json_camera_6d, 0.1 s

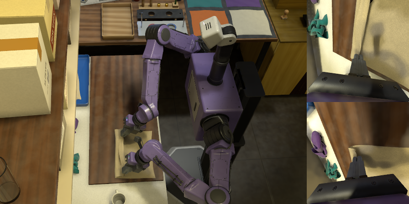R -140 148 1741, -57 52 64, 82 29 50, 2. L -125 303 1633, -58 51 63, 81 30 50, 2. Base. Camera 1540, 6 -59 -81
{"right": {"position": [-0.140, 0.148, 1.741], "rotation": [-0.069, -0.805, 0.589, 0.818, 0.292, 0.495], "gripper": 0.002}, "left": {"position": [-0.125, 0.303, 1.633], "rotation": [-0.068, -0.805, 0.590, 0.814, 0.298, 0.500], "gripper": 0.002}, "base": [0.000, 0.000, 0.000]}

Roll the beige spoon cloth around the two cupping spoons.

{"right": {"position": [-0.135, 0.151, 1.745], "rotation": [-0.070, -0.804, 0.590, 0.787, 0.319, 0.528], "gripper": 0.003}, "left": {"position": [-0.120, 0.305, 1.638], "rotation": [-0.068, -0.804, 0.591, 0.781, 0.325, 0.533], "gripper": 0.003}, "base": [0.000, 0.000, -0.001]}
